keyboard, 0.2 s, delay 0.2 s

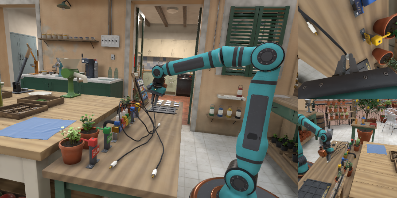R 49 262 1159, -11 96 26, -89 -21 41, 12. Camera 382, 1 20 98, 100 -6 0

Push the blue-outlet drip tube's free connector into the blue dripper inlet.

> a14 r9 s9 k6 e4 j4 x12
